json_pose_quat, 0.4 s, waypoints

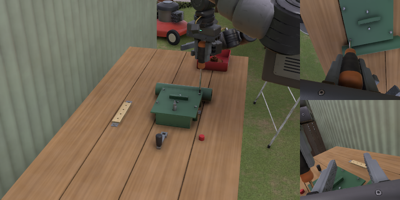R 501 -123 191, 40 91 0, 91 -40 0, 54. L 414 -64 204, 0 -3 -100, 99 -11 0, 29. Base. Camera -109 1059 721, 48 -72 -49, -83 -55 -1
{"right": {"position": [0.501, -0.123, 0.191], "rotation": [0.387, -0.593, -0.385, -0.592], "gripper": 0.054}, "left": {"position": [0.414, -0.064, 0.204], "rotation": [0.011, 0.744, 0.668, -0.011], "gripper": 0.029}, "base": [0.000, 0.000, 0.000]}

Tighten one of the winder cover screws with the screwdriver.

{"right": {"rotation": [0.387, -0.594, -0.385, -0.591]}, "left": {"position": [0.415, -0.064, 0.198], "rotation": [0.014, 0.552, 0.834, -0.008], "gripper": 0.000}}
